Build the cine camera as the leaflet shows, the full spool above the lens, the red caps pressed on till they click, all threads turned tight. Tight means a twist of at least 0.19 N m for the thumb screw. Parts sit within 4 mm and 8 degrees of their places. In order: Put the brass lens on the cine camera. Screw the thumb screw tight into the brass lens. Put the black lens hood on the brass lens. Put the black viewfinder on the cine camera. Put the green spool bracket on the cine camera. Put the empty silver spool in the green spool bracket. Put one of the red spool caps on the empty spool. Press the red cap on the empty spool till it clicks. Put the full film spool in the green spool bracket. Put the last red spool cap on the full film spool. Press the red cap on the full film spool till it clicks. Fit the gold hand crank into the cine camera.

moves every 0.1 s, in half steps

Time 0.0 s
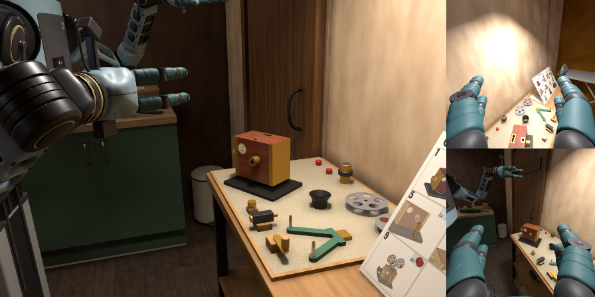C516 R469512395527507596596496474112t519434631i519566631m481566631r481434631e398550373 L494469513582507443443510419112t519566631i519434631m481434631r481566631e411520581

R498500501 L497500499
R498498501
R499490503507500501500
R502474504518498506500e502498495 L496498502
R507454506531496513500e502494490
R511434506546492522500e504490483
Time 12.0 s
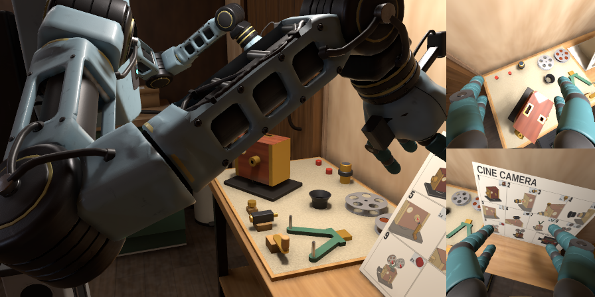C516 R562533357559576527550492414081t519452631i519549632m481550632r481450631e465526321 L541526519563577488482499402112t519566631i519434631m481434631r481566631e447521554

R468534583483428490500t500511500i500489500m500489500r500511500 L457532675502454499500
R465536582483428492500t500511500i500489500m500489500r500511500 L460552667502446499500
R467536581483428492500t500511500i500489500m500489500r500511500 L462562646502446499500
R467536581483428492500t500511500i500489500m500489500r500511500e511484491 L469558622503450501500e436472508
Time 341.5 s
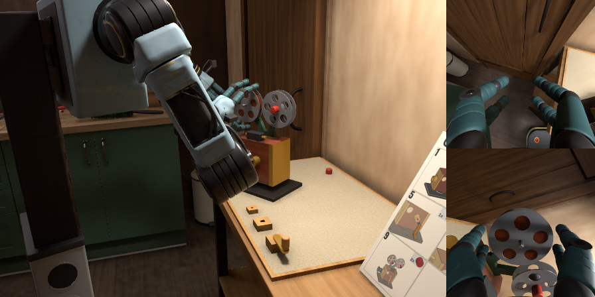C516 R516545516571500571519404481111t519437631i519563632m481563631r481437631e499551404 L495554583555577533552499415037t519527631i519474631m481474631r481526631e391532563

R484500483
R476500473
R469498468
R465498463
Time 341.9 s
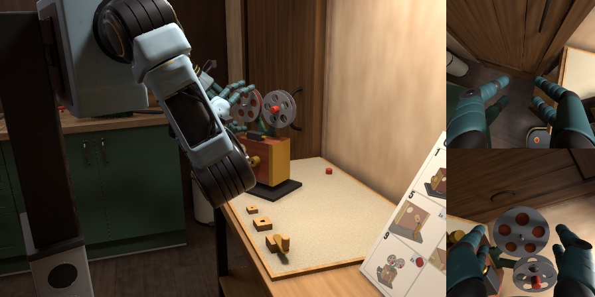C516 R512545512571500571519404481111t519437631i519563632m481563631r481437631e498551401 L495554583555577533552499415037t519527631i519474631m481474631r481526631e391532563

R468498466
R473500472
R483500481
R491498489
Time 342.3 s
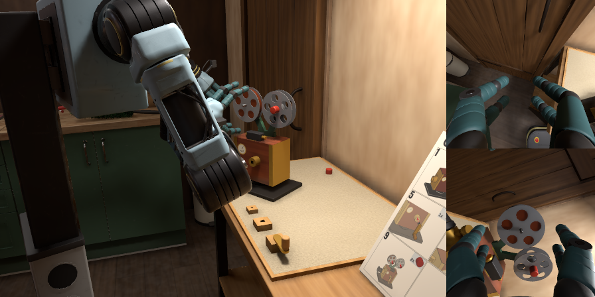C516 R508545508571500571519404481111t519437631i519563631m481563631r481437631e496551398 L495554583555577533552499415037t519527631i519474631m481474631r481526631e391532563

Re506498500
hold
hold
hold
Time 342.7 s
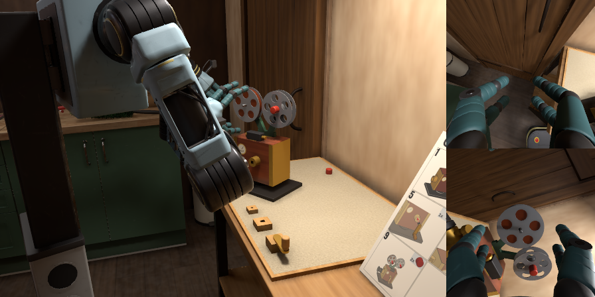C516 R508544508571500571519404481111t519437631i519563631m481563631r481437631e497551398 L495554583555577533552499415037t519527631i519474631m481474631r481526631e391532563

R502492488499504503500
R509482479497508508500
R521468463494516516500
R537460449490522522500
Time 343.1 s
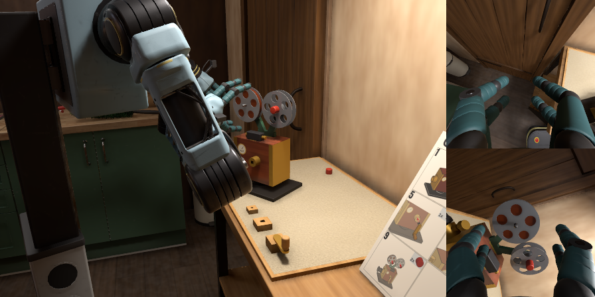C516 R510542505574505567523404482111t519437631i519563632m481563631r481436631e496551397 L495554583555577533552499415037t519527631i519474631m481474631r481526631e391532563

R555462440488528529500
R569470432488532533500e502498495
R578484428488532538500e507496495
R582492426491532541500e510494493
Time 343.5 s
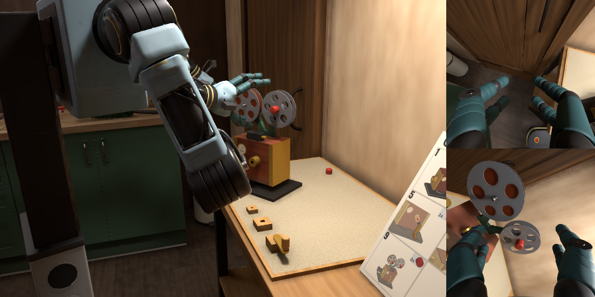C516 R521538494581524553537409484111t519437631i519563631m481563631r481436631e496551396 L495554583555577533552499415037t519527631i519474631m481474631r481526631e391532563

R584502426492532543500e508494492
R581506424495532544500e507494491
R578510423497530545500e505492487
R576512422500530546500e505492485
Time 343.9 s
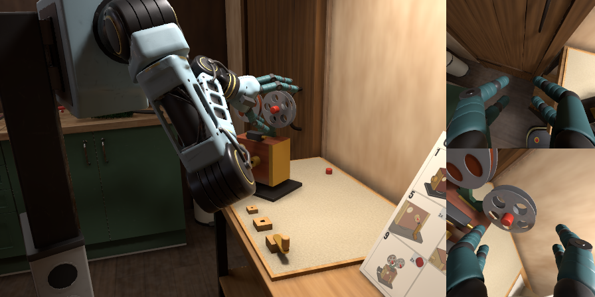C516 R533539484581542541553418480111t519437631i519563631m481563631r481436631e497550394 L495554583555577533552499415037t519527631i519474631m481474631r481526631e391532563

R572514424504528546500e502492484
R570514425507526547500
R567514426511524547500
R563514428513522547500
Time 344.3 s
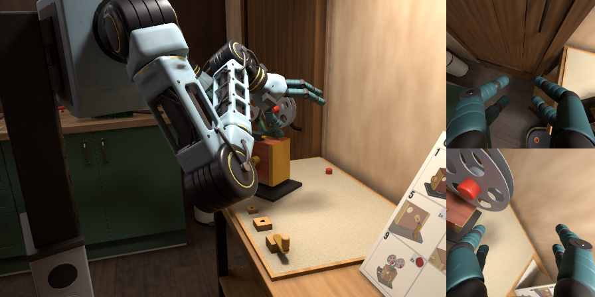C516 R546542471571564531571437467111t519437631i519563631m481563631r481436631e497549390 L495554583555577533552499415037t519527631i519474631m481474631r481526631e391532563

R561514433517520545500
R558512436521518545500
R556512442525516544500
R558512447529514542500
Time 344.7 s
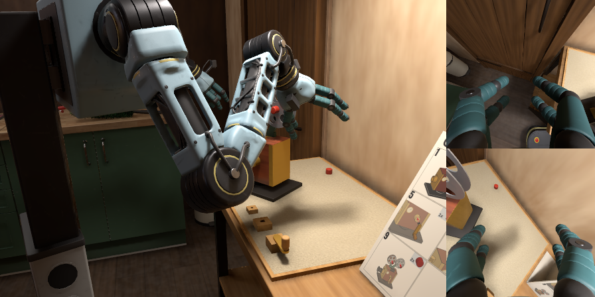C516 R554545462558575532579458456111t519437631i519563631m481563631r481436631e496549389 L495554583555577533552499415037t519527631i519474631m481474631r481526631e391532563

R561516455532510539500
R566520461534508535500
R571526472535506531500
R570534481532506525500
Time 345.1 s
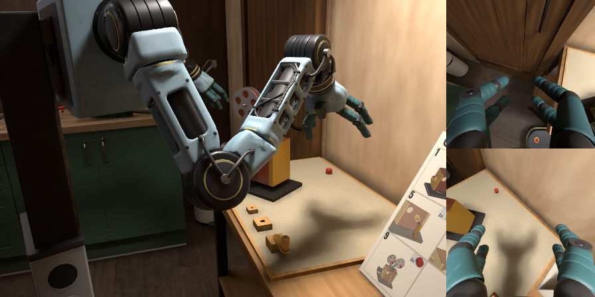C516 R564548456543579544583484447111t519437631i519563631m481563631r481436631e495550391 L495554583555577533552499415037t519527631i519474631m481474631r481526631e391532563

R561534490526504520500
R546530496519502514500
R528520499
hold
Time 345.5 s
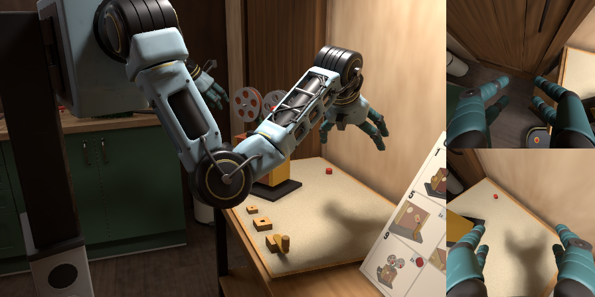C516 R573553455535577553583500445111t519437631i519563631m481563631r481436631e496550394 L495554583555577533552499415037t519527631i519474631m481474631r481526631e391532563

hold
R499500498
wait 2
B500502497
B500508488
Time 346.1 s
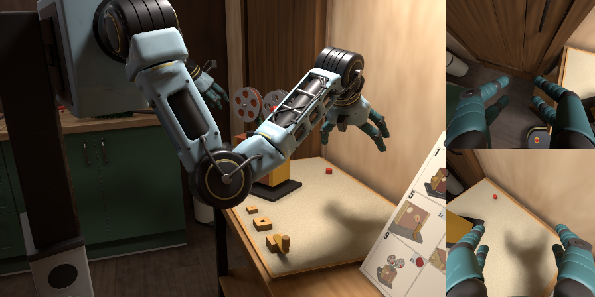C516 R573553455536577553583500444111t519437631i519563631m481563631r481436631e496550394 L495554583555577533552499415037t519527631i519474631m481474631r481526631e391532564

B500517475
B501526461
B502534448
B502541438
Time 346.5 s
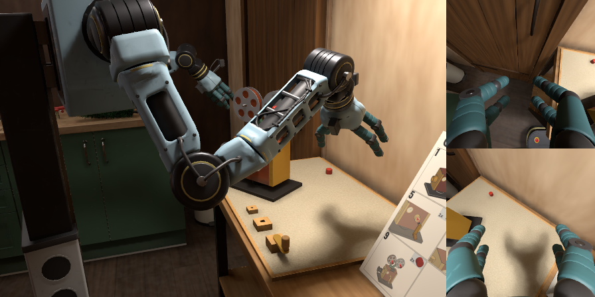C516 R569554449540577550578500438111t519437631i519563631m481563631r481436631e485550395 L502553583558577529545500411037t519527631i519474631m481474631r481526631e398532575

B502547430
B503550424
B504552421
B504552420
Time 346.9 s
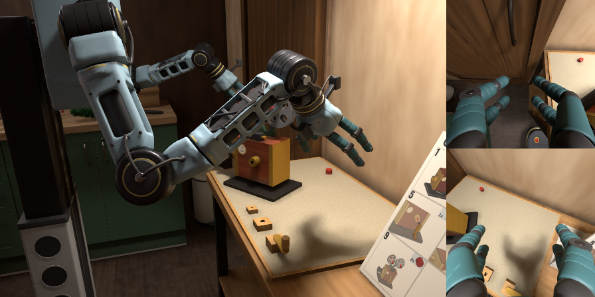C516 R555553436550577540562500422111t519437631i519563631m481563631r481436631e463550401 L521554582563577515523499403037t519527631i519474631m481474631r481526631e416532595

B504551423
B503548427
B502544434
B502537443
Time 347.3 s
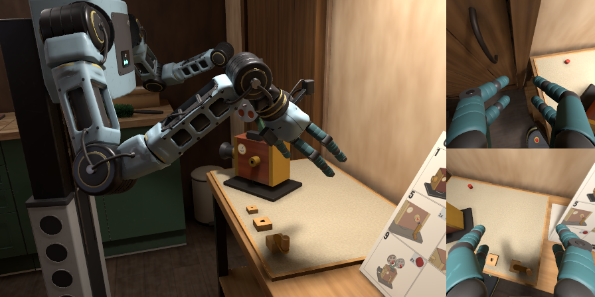C516 R541553427557577528544500410111t519437631i519563631m481563631r481436631e443550412 L538554577564577501502499400037t519527631i519474631m481474631r481526631e437532611

B502529455
B501521468
B500512482
hold
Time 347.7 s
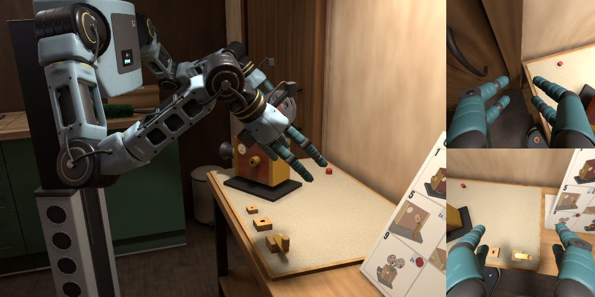C516 R533553424560577522535500406111t519437631i519563631m481563631r481436631e435550419 L545554573564577494492499400037t519527631i519474631m481474631r481526631e449532617

hold
hold
hold
hold
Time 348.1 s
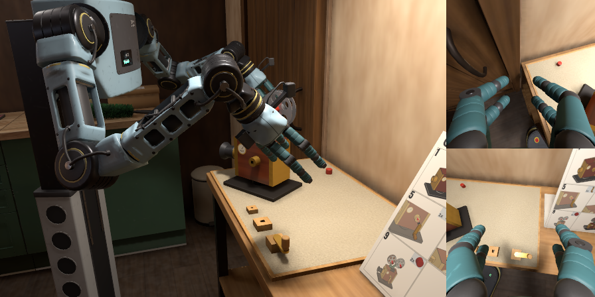C516 R533553423560577522535500406111t519437631i519563631m481563631r481436631e435550418 L545554572564577495492500400037t519527631i519474631m481474631r481526631e449532618

hold
hold
hold
hold
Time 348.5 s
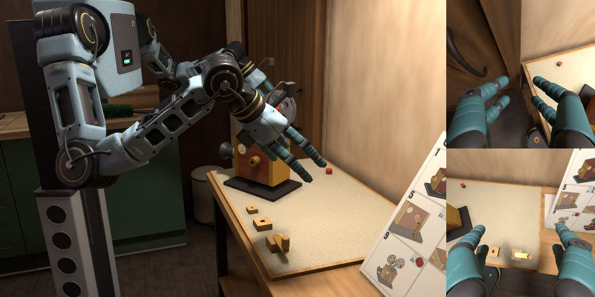C516 R533553423560577522535500406111t519437631i519563631m481563631r481436631e435550418 L545554573564577495492499400037t519527631i519474631m481474631r481526631e449532618

L506504489500504500500
L514512477500510500500
L531522456500520500500
L545532437500528500500
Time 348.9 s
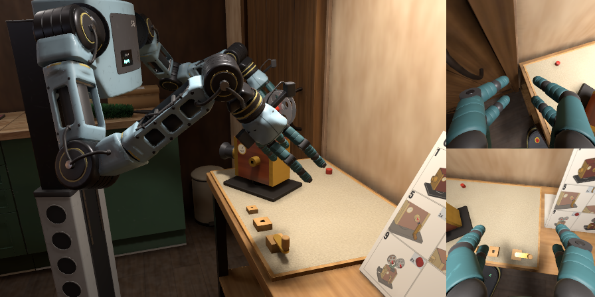C516 R533553423560577522535500406111t519437631i519563631m481563631r481436631e435550418 L547555570564577492488500401037t519527631i519474631m481474631r481526631e451533616

L560542416500538500500
L568548404501542497500
L574552397501542497500
L575554395501540497500
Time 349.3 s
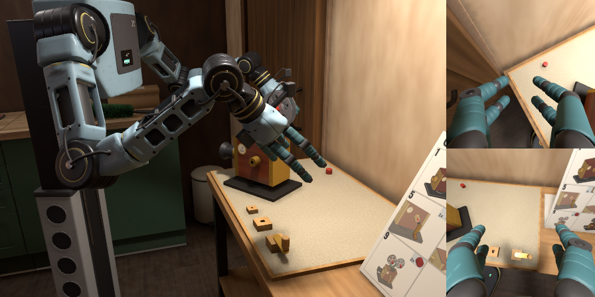C516 R533553423560577522535500406111t519437631i519563631m481563631r481436631e435550418 L558563556560577479468500405037t519527631i519474631m481474631r481526631e461537607

L575554395499534498500
L574554393499528498500
L574552393499522498500
L572552393499520498500
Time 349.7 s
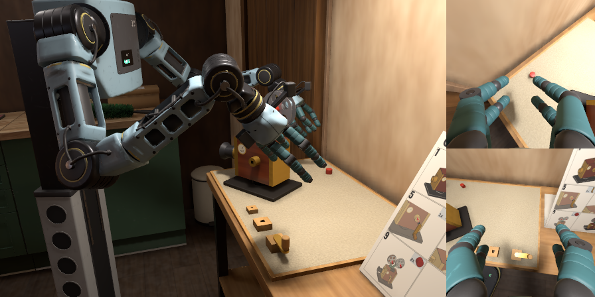C516 R533553423560577522535500406111t519437631i519563631m481563631r481436631e434550418 L570572539556577469452500412037t519527631i519474631m481474631r481526631e472538592

L565554403499516498500
L556556418499512498500
L540556440501508497500
L525554461
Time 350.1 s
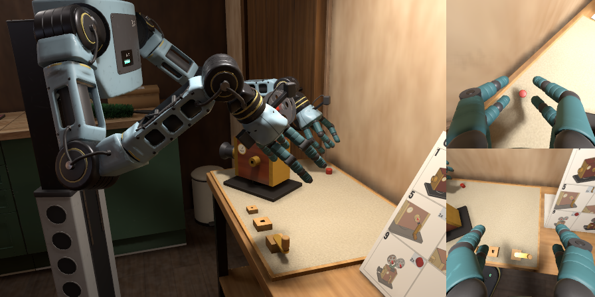C516 R533554423560577522535500406111t519437631i519563631m481563631r481436631e434550418 L580580526554577465446500416037t519527631i519474631m481474631r481526631e481536577

L511546480
L503534492500502500500
L500520500
hold
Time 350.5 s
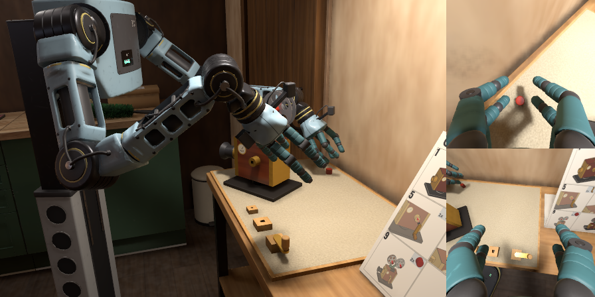C516 R533553423560577522535500406111t519437631i519563631m481563631r481436631e434550418 L582587522553577465444500417037t519527631i519474631m481474631r481526631e483535572

hold
hold
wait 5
L496506502
L496512502
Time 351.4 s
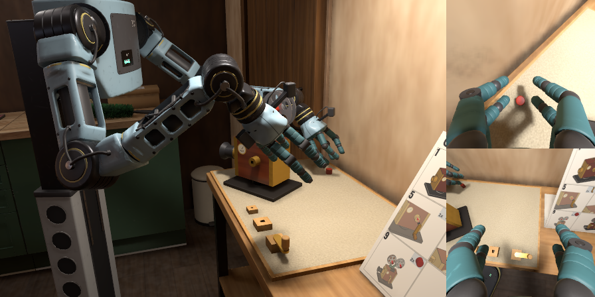C516 R533553423560577522535500406111t519437631i519563631m481563631r481436631e434550418 L582588522553577464444500417037t519527631i519474631m481474631r481526631e483535572

L494524502
L495530504499500498500
L494534502
L494532502
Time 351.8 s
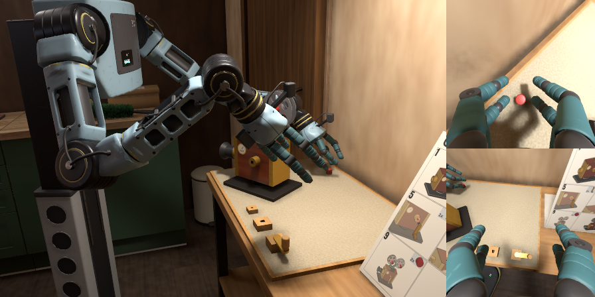C516 R533553423560577522535500406111t519437631i519563631m481563631r481436631e434550418 L582593522553577464444500417037t519527631i519474631m481474631r481526631e483536570

L496524502
L496516502
hold
hold
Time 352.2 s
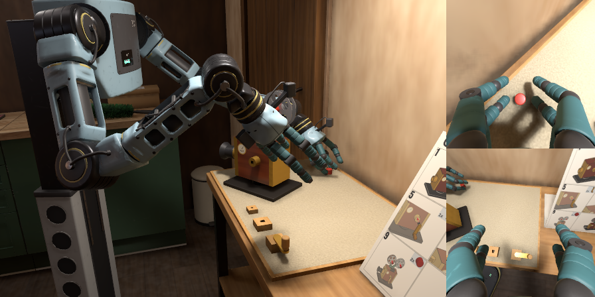C516 R533554423560577522535500406111t519437631i519563631m481563631r481436631e434550418 L582596522554576464444500417037t519527631i519474631m481474631r481526631e482536569

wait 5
L497496503
hold
hold
L498498501
hold
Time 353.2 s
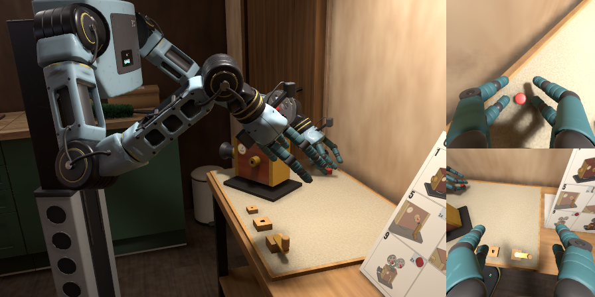C516 R533553423560577522535500406111t519437631i519563631m481563631r481436631e434550418 L582596522554576464444500417037t519527631i519474631m481474631r481526631e482536569

hold
Lm500508501r500493502
Lm500513498r500488499
Lm500513498r500488499
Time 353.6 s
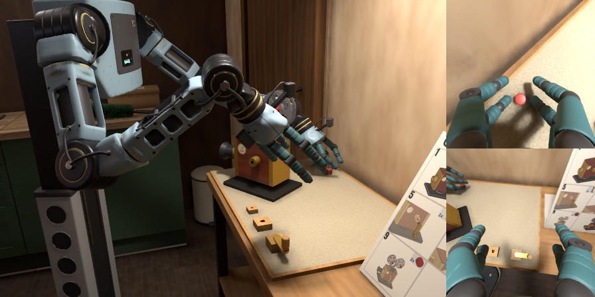C516 R533554423560577522535500406111t519437631i519563631m481563631r481436631e434550418 L582596522554576464444501417037t519527631i519474631m481476632r481524632e482536569

Lm500514497r500486497
Lm500512497r500487497
Lm500513496r500486495
Lm500513495
hold
